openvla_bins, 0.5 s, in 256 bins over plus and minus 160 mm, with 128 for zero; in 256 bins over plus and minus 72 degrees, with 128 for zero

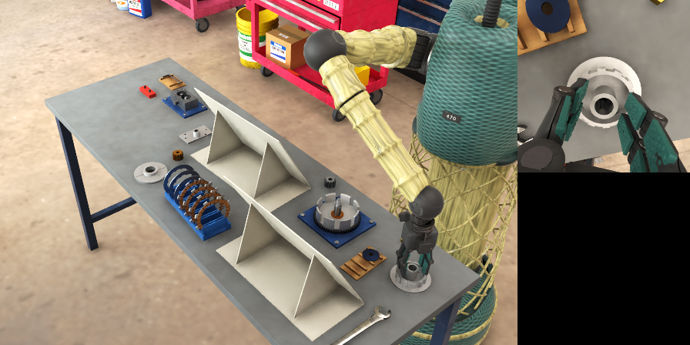R 429 258 1688, 1 79 62, 99 -8 8, 50. Camera 1301, -1 -79 -62

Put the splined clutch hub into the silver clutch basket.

129 132 131 128 128 128 50
